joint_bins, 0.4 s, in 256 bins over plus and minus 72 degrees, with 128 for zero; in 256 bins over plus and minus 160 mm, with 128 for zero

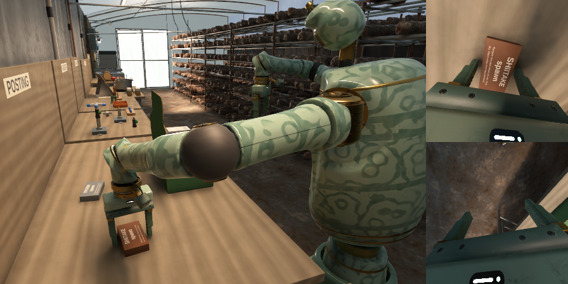R joints 121 62 -94 117 146 -121 98, 439 -284 211, -1 -1 -100, 0 100 -1, 110. L joints 99 66 -104 87 116 -88 12, 511 446 17, -2 0 -100, 57 82 -1, 75. Torso joints 245. Base. Camera 41 884 457, 46 -84 -30, -88 -48 0

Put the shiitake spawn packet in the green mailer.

128 128 128 128 128 128 128 255 128 128 128 128 128 128 128 168 128 128 128 128
